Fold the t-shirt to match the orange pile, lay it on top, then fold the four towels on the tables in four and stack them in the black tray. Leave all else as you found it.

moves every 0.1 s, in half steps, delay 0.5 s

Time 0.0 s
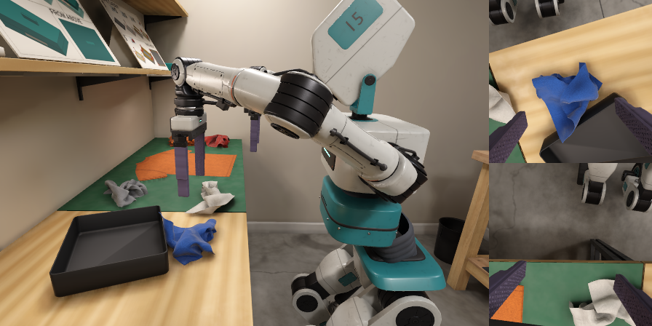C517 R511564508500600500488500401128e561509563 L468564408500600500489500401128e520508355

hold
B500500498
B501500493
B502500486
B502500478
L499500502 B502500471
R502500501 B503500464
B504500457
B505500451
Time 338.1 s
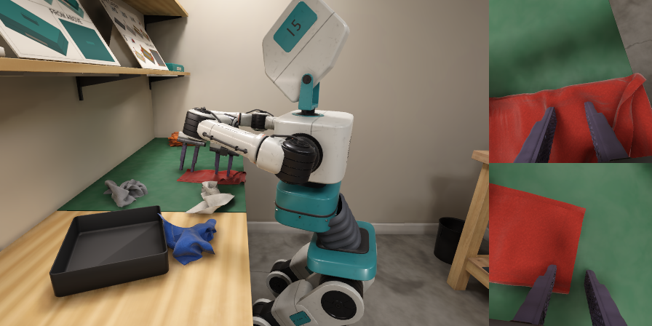C517 R433606551483594470401485509042e519548569 L477606543488594532598515492042e466533449

R503476499 L497474496
R505474498 L498474495
R511480501500500496500 L496482486500500496500
R519486504500502491500 L491490475498500492500
R536490502501502489500 L483496456498502487500
R558492503502502488500 L478498442499502486500
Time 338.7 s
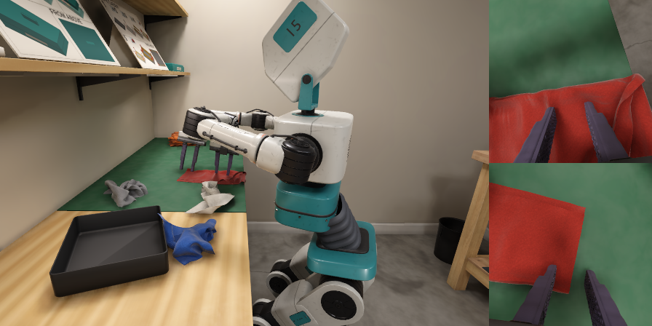C517 R433605552483594471401485509042e520547570 L476604543488594532598515492042e466532449

R572496502502502485500 L475498438500502484500
R581498499502500485500 L474500444499502486500
R592506494501500489500 L478508458498502492500
R599514491 L483516472497500496500
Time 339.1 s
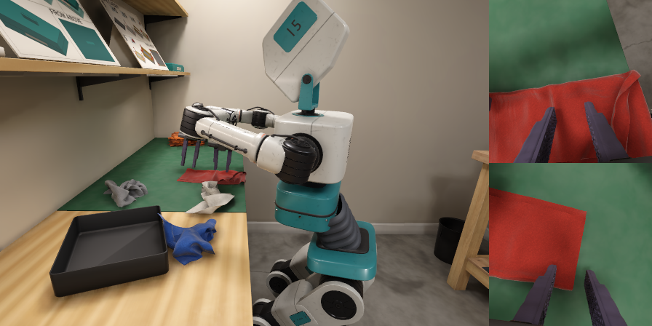C517 R436600552486595471401488509042e520545570 L475600540491594531599512492042e465531446

R583518491 L490518485
R557518493 L493518492
R531518494 L497514496
R517514498 L498510499
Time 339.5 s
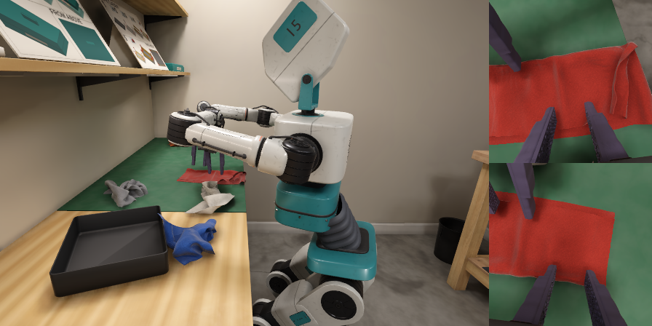C517 R450599552495596473401498510042e528544578 L470600527502595531599501490042e458533432

R509512500 L500508500
R503510499 L500506500
R501506498 L500504500
hold
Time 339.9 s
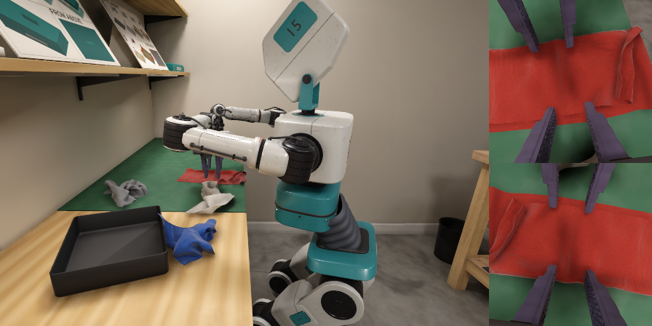C517 R468603550496596473401499511042e542547588 L467603523503595530599500490042e457536428

hold
hold
R499504502 L500504500
R499506502 L501508503
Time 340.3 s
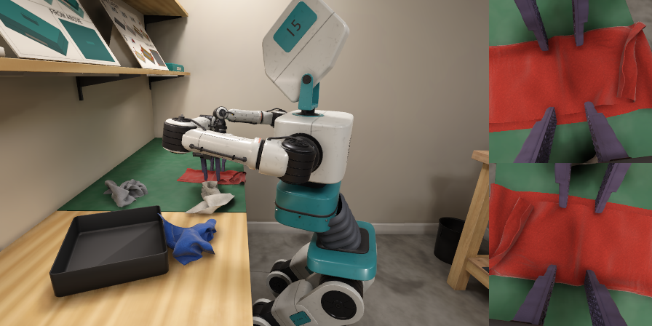C517 R470605550497596473401500510042e544548589 L467605523503595530599500490042e456537428

R501508503 L501510503
R501506503 L499508502
hold
L500502500
hold
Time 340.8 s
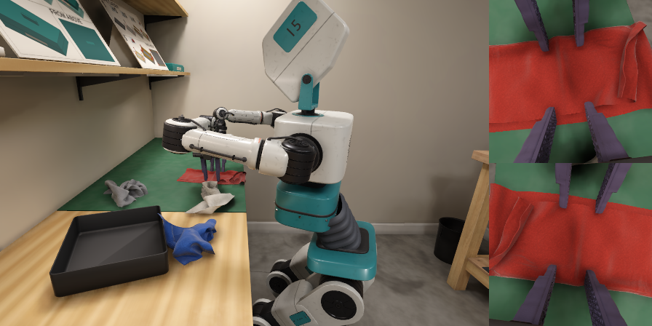C517 R470606550497596473401500510042e544549589 L467605523503595530599500490042e456537428

hold
R500502500
L501504503
R501504498 L501508503
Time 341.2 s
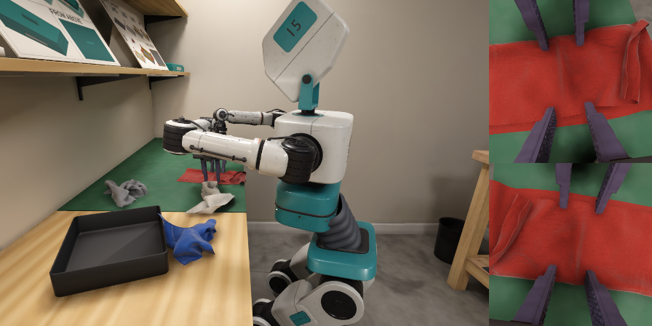C517 R470607550497596473401500510042e544549589 L467607523503595530599500490042e457538428

R499506497 L501510503
R498506499500500500493 L500512504500500500492
hold
L501510503
R498508499
hold
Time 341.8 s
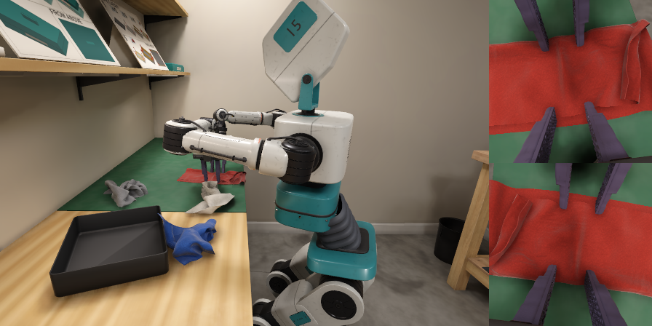C517 R470607550497596473401500510042e544549589 L467607524503595530599500490042e457538429

R498510499
R498510499500500500496 L499510502500500500496
hold
R497508501500500500493 L499510502500500500493
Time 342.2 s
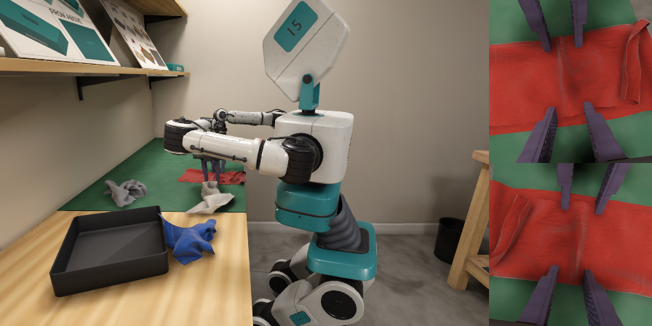C517 R471607550497596473401500510035e544549589 L467607524503595530599500490035e457538429

hold
R497510501499500502495 L499512502500500500495
hold
R497510501500500500494 L497510501500500500494
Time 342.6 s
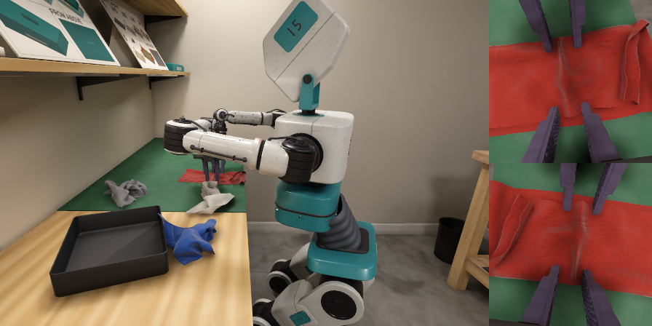C517 R471607550497596473401500510032e544549589 L467607524503595530599500490032e457538429

hold
R496508500500500500494 L497512501498500499494
hold
R497508501499500502494 L498512499500500500494
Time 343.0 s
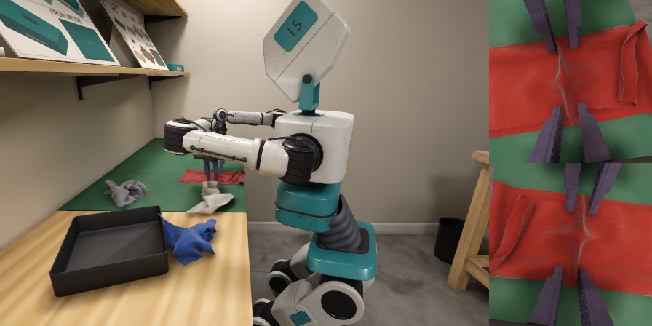C517 R471607550497596473401500510022e544549589 L468607524503595531599500490022e457538429

R497508501499500502494 L498510499500500500494
L498512499
hold
hold
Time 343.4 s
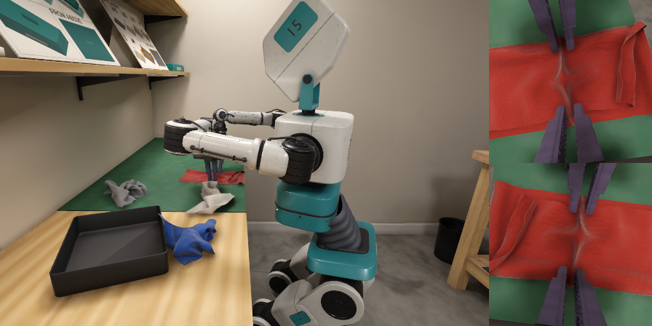C517 R471607550497596473401500510012e544549589 L468607524503595531599500490012e457538429

R499510502
hold
hold
hold
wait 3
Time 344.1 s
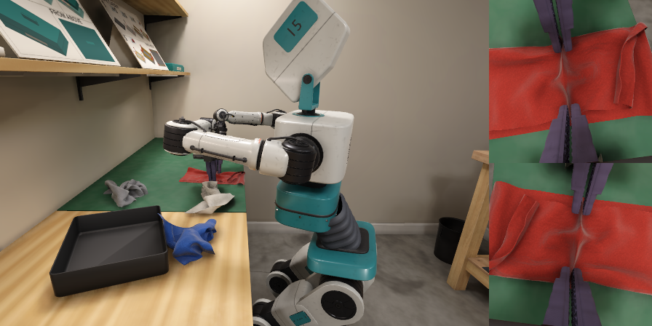C517 R470607550497596472401499510004e544550589 L467607524503595531599500490005e457538429

hold
hold
hold
hold
R499508502
hold
R499510502
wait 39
R498508503
R498506503 L498510499
hold
hold
hold
R498498503 L499502497
R498488503 L499492497
R499478502502500501495 L498480499
R502470501 L498470499
R502468501 L501468498
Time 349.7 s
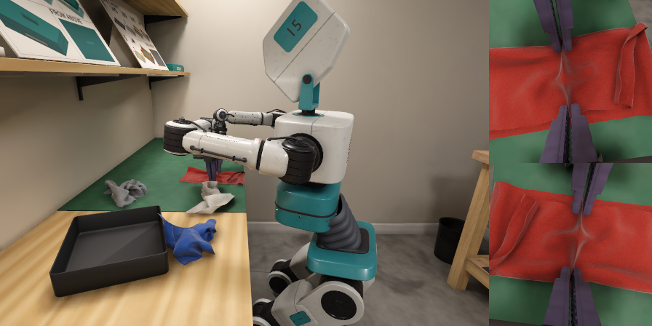C517 R470607550497596472401500510004e544550589 L467607524503595531599500490005e457538429

R502470501 L500470500
R499474502 L500474500
R499480502 L499480497
R500490500 L501490498
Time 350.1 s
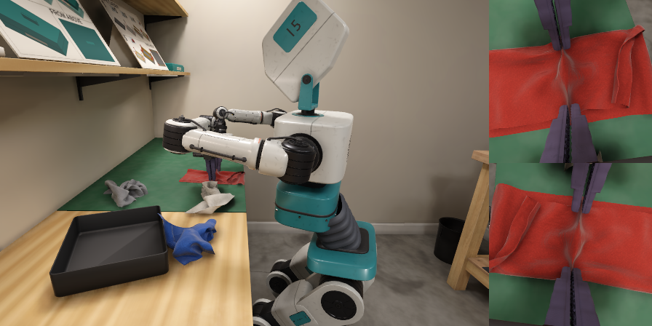C517 R470605550497596473401499510003e544548589 L467605524504595531599500490004e457537429

L500496500
R500500500
hold
R500498500
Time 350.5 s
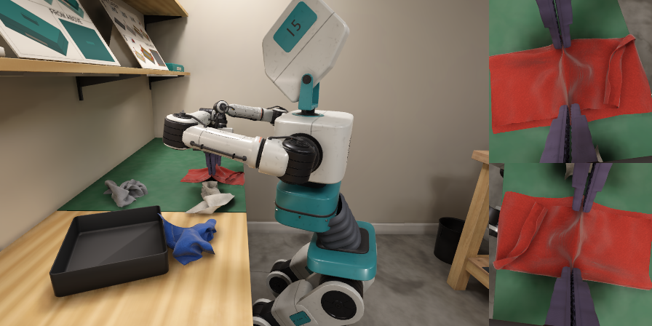C517 R470598551496596473401499510002e544546589 L467598524503595531599500490004e457534428

R500488500 L500488500499500502500
R500474500 L500474500
R500464500499502502500 L500462500501502503500
R500458500501502503500 L500458500500502504500
R501452503501502503500 L501452498500500504500
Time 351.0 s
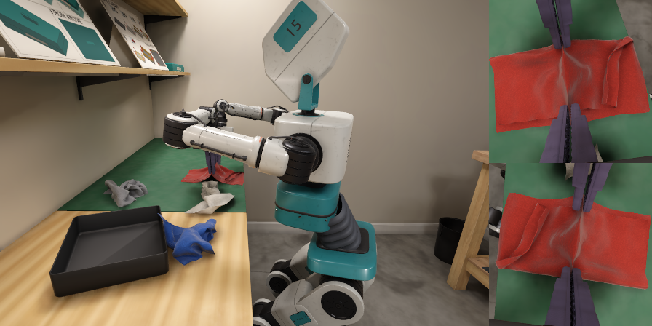C517 R470597550496596473401499510002e544545589 L467597524503595531599500490004e457533428

R499446502501502503500 L501446498500500504500
R498444499500502504500 L498442499500502504500
R500440500502502505500 L498440499501504507500
R499436497501506507500 L497438498501508507500
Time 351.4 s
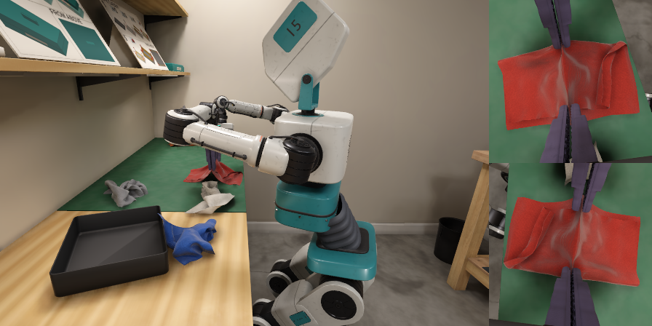C517 R470592550496596473401499511002e544543589 L467592524502595531599501489004e458531428

R498434495501510510500 L493434496501510510500
R498436492501510510500e510466499 L488434493501510510500
R495436488501510510500 L485436489501510510500
R490442485503512511500 L478442486503512511500
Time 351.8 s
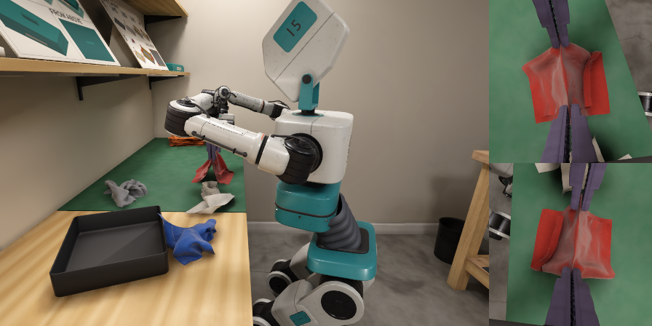C517 R470580550493596473401496512002e544539588 L467580523499595531599505488004e459525429

R486448481503514511500 L472448484503514511500
R478452474503514511500 L463452477503514511500
R470456467505516512500 L457456471502514513500
R464462462505514512500 L452462466502514513500
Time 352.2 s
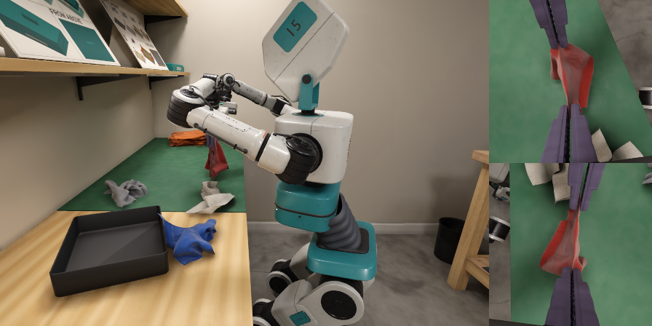C517 R470568550486596475402490517002e545533588 L466568523495595532598511483004e462518428

R462468461503512511500 L451468465503512511500
R465474464501512510500 L454474467504510509500
R470480472502510508500 L462480474503510506500
R484490484 L478488486
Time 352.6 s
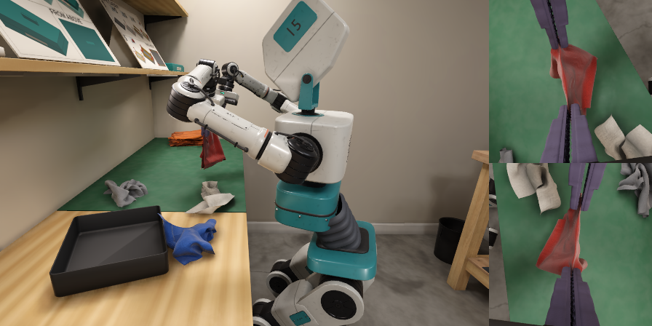C517 R468555546476595478405482526002e544527586 L461556520491594534595519474004e462514424

R494498494
hold
hold
hold
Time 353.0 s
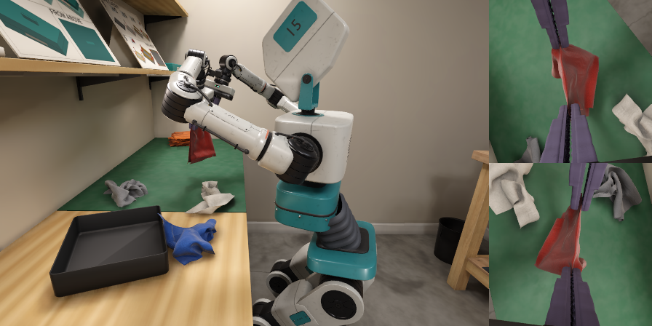C517 R460547538467593484410474535002e538521581 L450548512487592538590527465004e461513416

hold
hold
hold
hold
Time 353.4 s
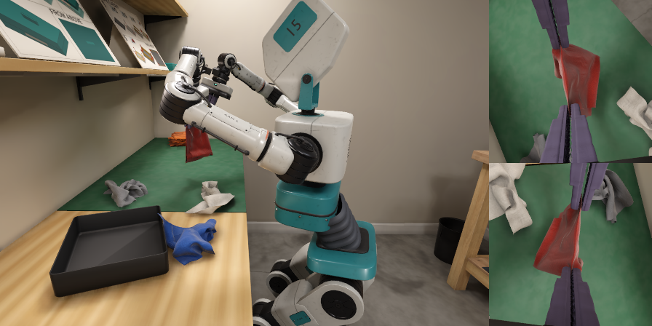C517 R457545535464592486412471538002e537520579 L447545510486591539588529462004e461514414

hold
hold
hold
B500500504
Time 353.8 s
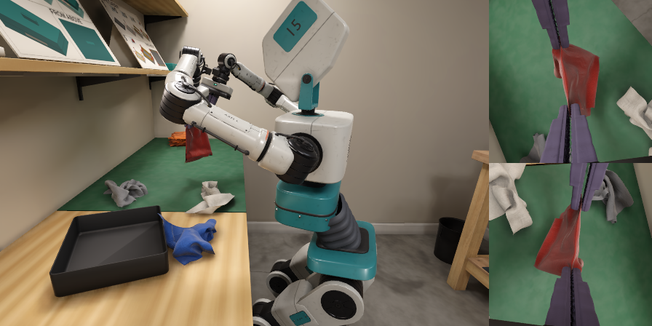C517 R457545535464592486412471537002e537520579 L447545510486591539588529463004e461514415

B500500513
B500500524
L499500497 B500500535
R499500497 L499500497 B500500545
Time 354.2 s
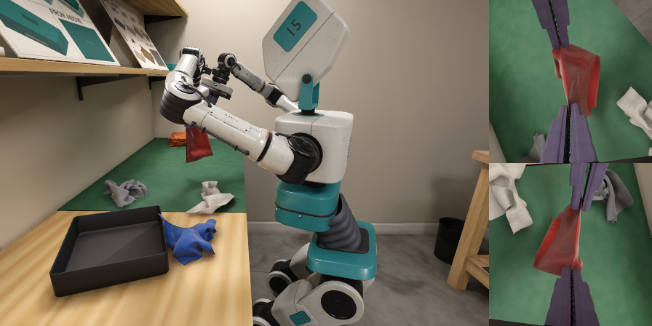C517 R457546535464592486412471537002e537520579 L447545510486591539588529463004e461514415

L499500497 B500500554
L499500497 B500500562
R498500499 L499500497 B500500568
B500500573
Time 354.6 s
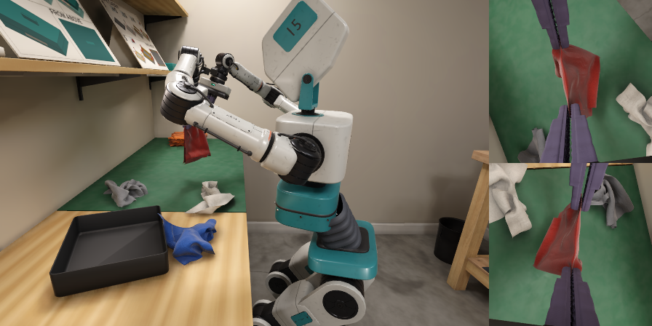C517 R454546531464592484411471534002e532520578 L445545505485591538589529466004e463514411

B500500576
B500500578
B500500577
B500500575
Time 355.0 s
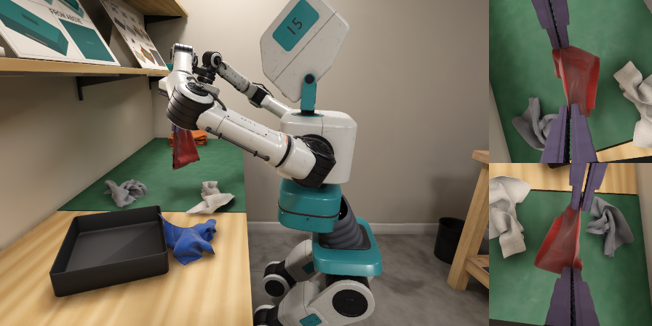C517 R444546512467592479406471520002e514520571 L439545485479591536594530480004e472514394

B500500572
B500500566
B500500559
B500500551
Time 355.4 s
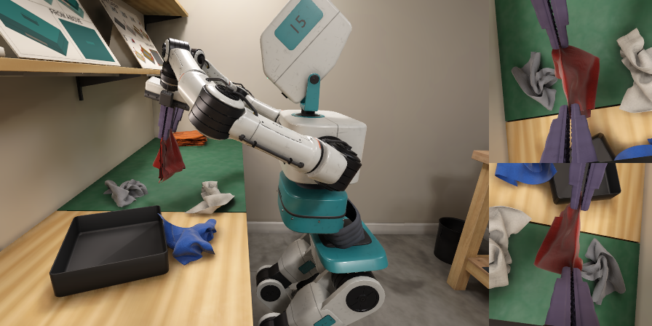C517 R436546486472592473404471501002e490520555 L436546459472591531596530499004e489514374

B500500542
B500500532
R501498503 L499500502 B500500521
B500500509
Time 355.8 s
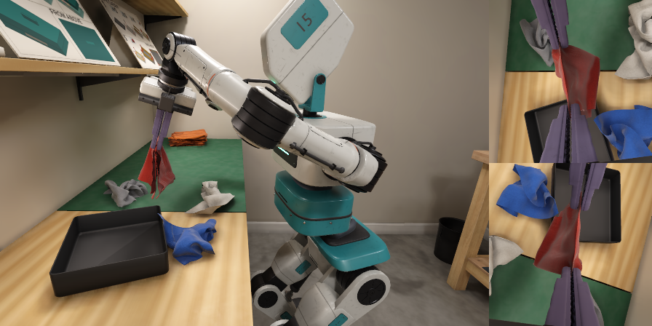C517 R433546456479592468407471479002e470520536 L440545430466591524593530521004e509514359

R498500503 L498500503
hold
hold
hold
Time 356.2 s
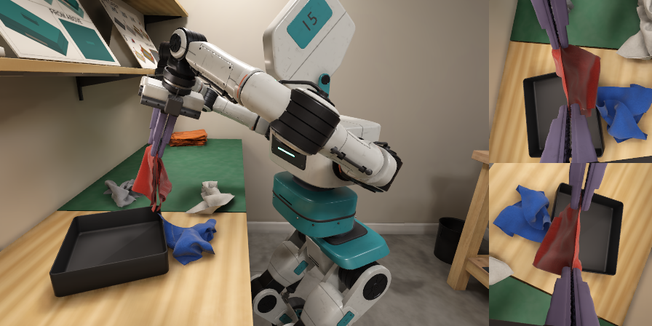C517 R435546435484592465411471465002e461520523 L446545410463591518589529535004e523514353

hold
hold
hold
hold
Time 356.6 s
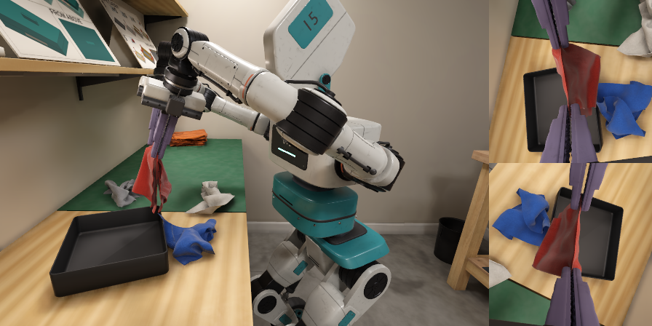C517 R435545434485592464412471463002e460520522 L446545409462591517588529537004e525514353

R493502492497500505500 L491502491497500505500
R484506484495500513500 L482506483495500513500
R478508478493502517500 L476508477493502517500
R475508475492502518500 L473508474494502519500
R469508473490500522500 L468508471493502521500
R465508469491500525500 L463510468491500525500
R460510469490502526500 L457510467490500526500
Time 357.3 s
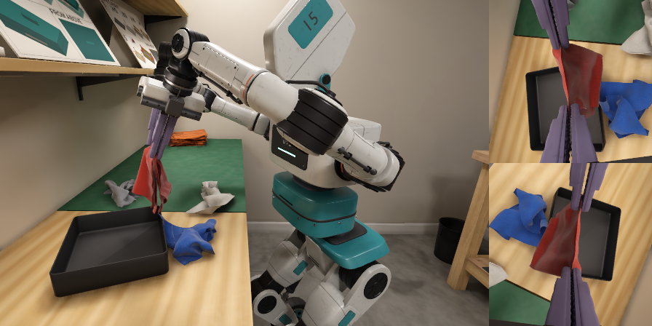C517 R434546432482591463412468464002e460520522 L445546408460590516587533536004e525514352

R457512467489502528500 L455512466490502526500
R453510465486502529500 L452510464489502528500
R450510463487502527500 L448510462489502528500
R440510460491500525500 L438510459491502525500
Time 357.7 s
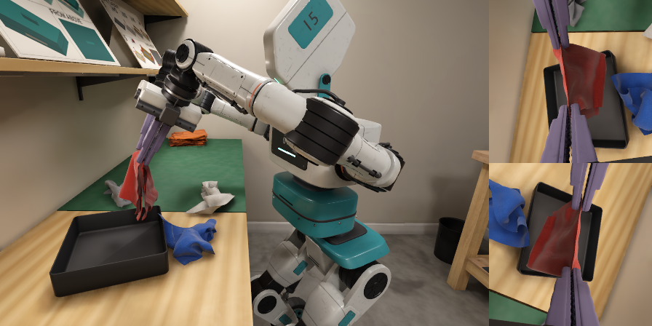C517 R428548427468585458418453467002e459522522 L439548402447584512582547533004e527516348

R430510456493500521500 L429510455492500518500
R417510451493500517500 L417510451494500515500
R408508448492500514500 L408508448495500513500
R400508446495500513500 L400508446495500513500
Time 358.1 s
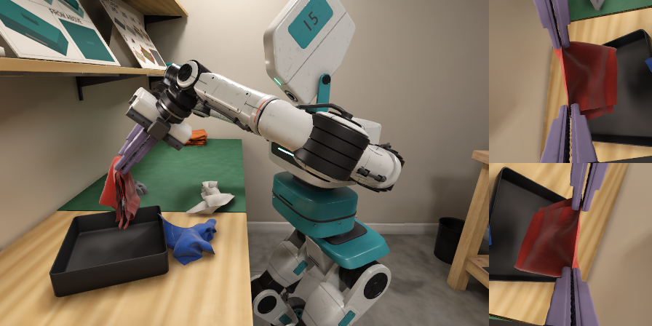C517 R418550419451573452429435473002e458526522 L428550394431572506570566527004e530521343

R398508450495500513500 L400508449494500515500
R408506455494500515500 L410508456494500515500
R422508463494502515500 L422508463497498514500
R445510476495502513500 L446510474498498512500
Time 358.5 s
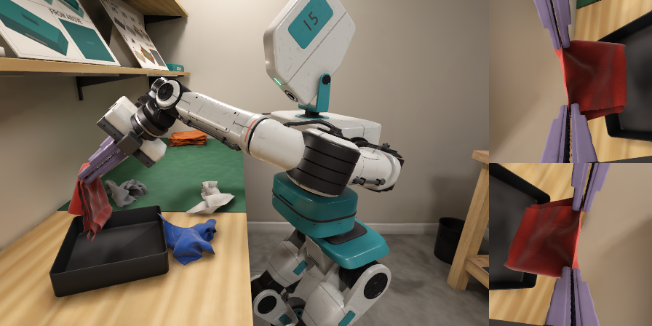C517 R405552411442564449438425476002e456530516 L414552386422563503562575523004e528527343

R468516487495500509500 L468516487497500510500
R489524496 L489524496
R500536500500500500500 L500534500e501508494
R505542503501500498500e496512507 L508540502501500498500
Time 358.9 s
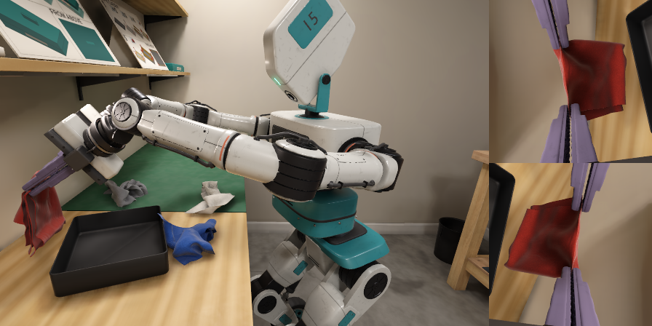C517 R382554399436555446447418479002e456534503 L391554374416555501554582520004e519532350

R509542505502500497500e496508507 L509540505502500497500
R513536505502500492500 L513536505504500493500
R518530505503500490500 L519532506503500490500
R525524509504500489500 L526524507504500489500
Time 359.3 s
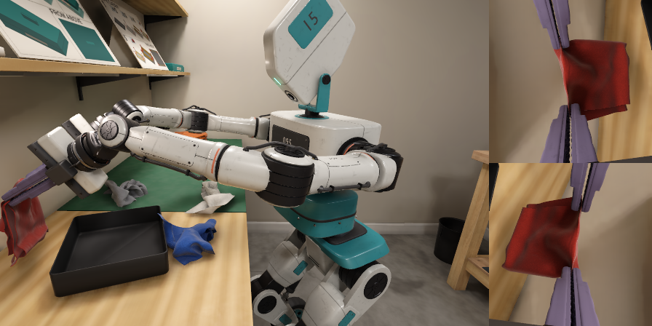C517 R376559396433550445451415481002e456538498 L385559371413550500549585518004e516536353

R532522513504500489500 L530522512504500489500
R533520514504500489500 L533520514503500490500
R534518512505500491500 L534518512503500490500
R533512511504500493500 L533514511503500490500
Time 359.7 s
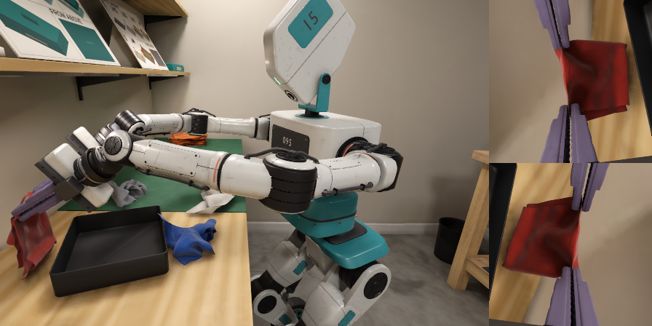C517 R378568397435554446448417480002e455540500 L388567372415553501552583520004e517538351

R528510511504500493500 L526510510504500493500
R517506507 L517506507
hold
hold
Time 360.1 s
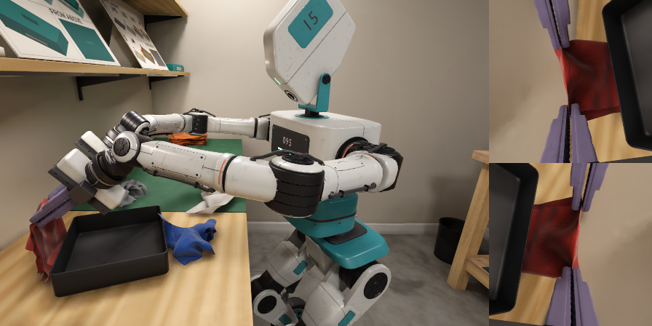C517 R385572400440560447441422478002e455541503 L395572374420560502558578522004e519538348

hold
hold
hold
hold
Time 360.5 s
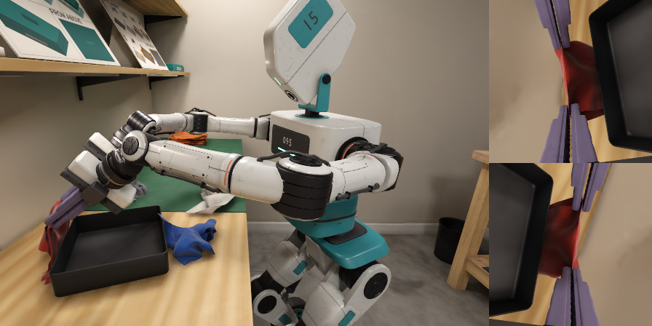C517 R390574401442563449439425476002e455541506 L399574376422562504561575524004e521538346

R507504504499500497500 L508502502499500497500
R517508507501500494500 L517506507501500494500
R523510508502500492500 L523510508502500492500
R525512509504500493500 L525512509502500492500
R528514511504500493500 L528514511502500492500
R532516513503500490500 L530516512505500491500
R534518512504500489500 L534520512504500489500
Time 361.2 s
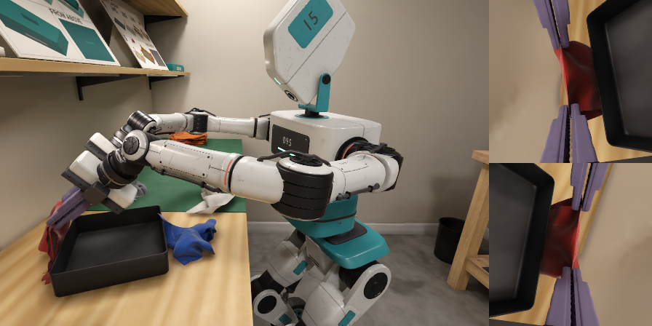C517 R391575402443564449438426476002e455541506 L400574377423564504563574523004e522538346

R534522512504500489500 L534522512504500489500
R533524514504500489500 L535522515504500489500
R535524515505500487500 L537524516505500487500
R538526514505500487500 L538526514504500489500
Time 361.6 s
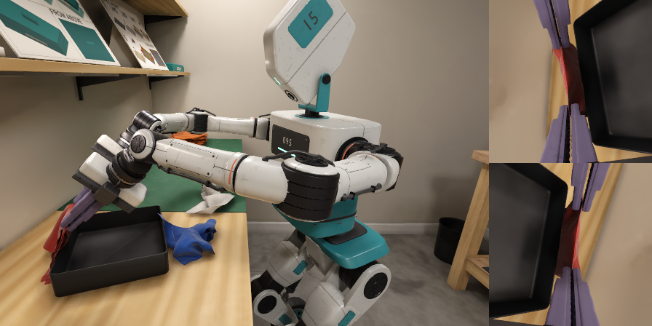C517 R397577404447568450434430475002e455541508 L406577379427568505567570525004e523537344

R538528514504500489500 L538528514504500489500
R538532514503500490500 L538532514504500489500
R538534514503500490500 L538532514503500490500
R539534513505500491500 L538534514503500490500
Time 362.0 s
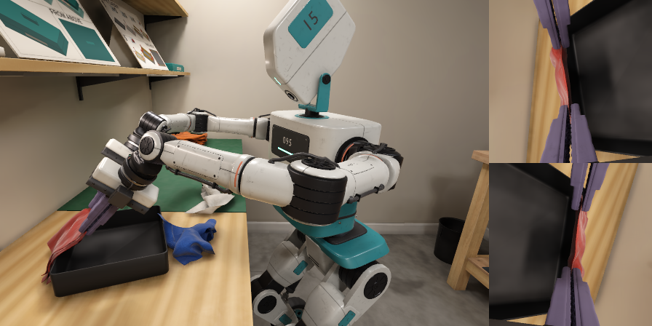C517 R404582407453574452428436473002e455541511 L414582382433574507572563527004e525538342

R536534513505500491500 L536536513503500490500
R533534514503500490500 L533534511503500490500
R530532512503500490500 L528530511502500492500
R526528510502500492500 L525526512504500493500
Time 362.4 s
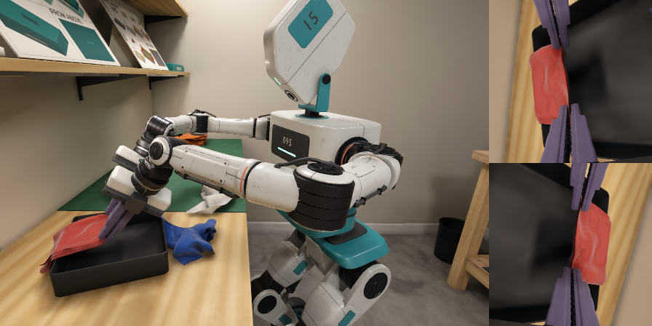C517 R412588410459579454423443471002e455543514 L422588385439579509577557529004e527539340

R523524508503500495500 L523526508503500495500
R521522507503500495500 L521522507503500495500
R519520506503500495500 L519520506
R515518506 L515516506500500496500
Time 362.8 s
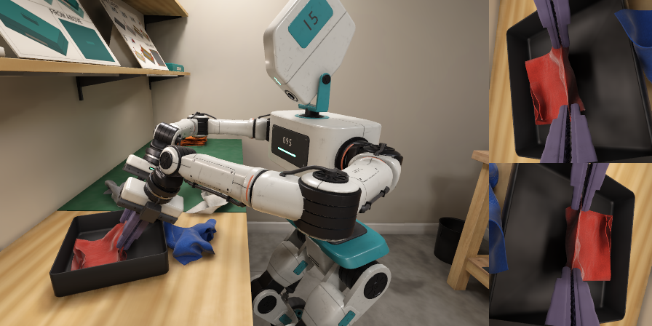C517 R420596413464582456419449470002e455545516 L430595388444582511581551530004e529541338

R513514505500500496500 L513514505500500496500
R510512503500500496500 L510512506502500497500
R508510502 L510512503502500497500
R506506501501500498500
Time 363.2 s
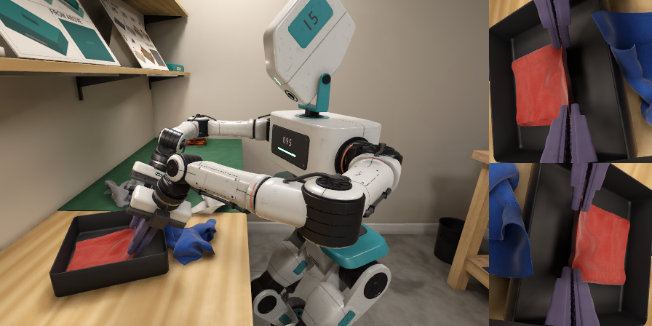C517 R425601415467585458417453469002e455547518 L435601390447584513583547532004e531543337

R502502501
hold
hold
R500500500500500500514 L500500500500500500512
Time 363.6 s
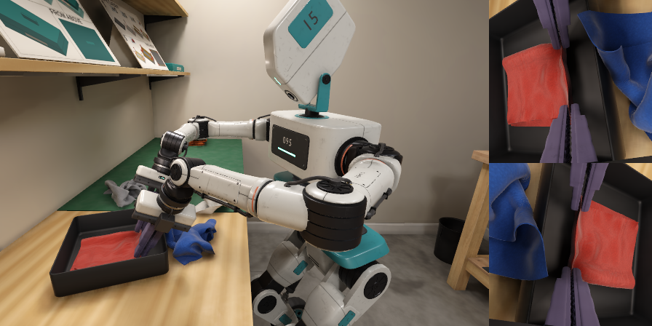C517 R428604416470586459416455469002e455549518 L437604391450585513584545532004e531544336

hold
hold
hold
hold
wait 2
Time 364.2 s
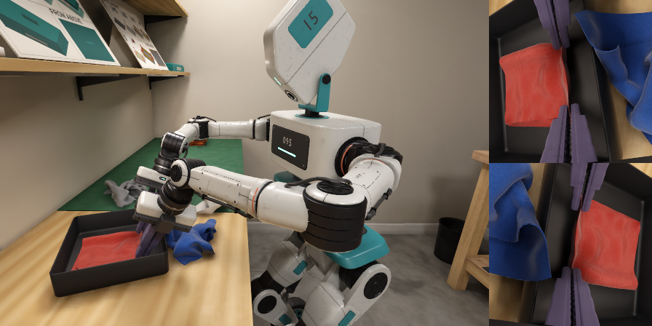C517 R428604416470586459416456469002e455549519 L438604391450586514584544532004e531544336

R503498499
L501498503
R503494499 L503494504
R503492502 L503492502
R503490502e499486502 L504490500
R503488502 L504488500e503484499
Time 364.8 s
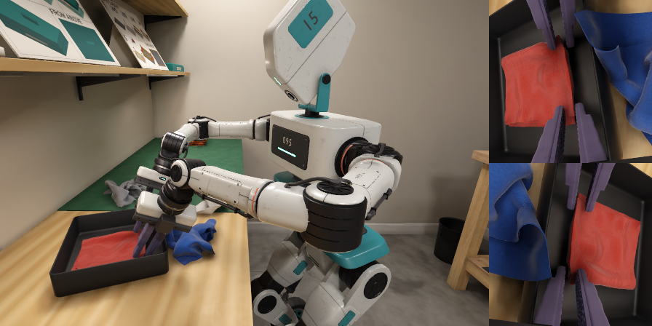C517 R428604416470586459416456469016e455549519 L438604391450586513584544532016e531544336

R503484502 L504484500e503484499
R505480503500500500504 L504480500500500500504
R504474505 L504474500
R504464505500500500507 L504464500500500500507
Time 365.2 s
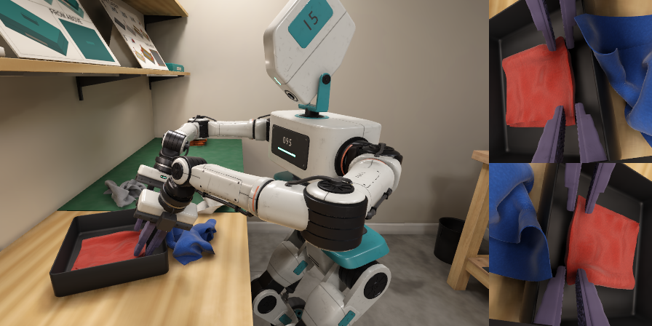C517 R429603416470586459416456469016e455549519 L438603391450586513584544532016e531544336

R503452506 L507452499
R502446508 L509444496
R502446508 L509444496
R504454509502498501504 L509452496500502500504
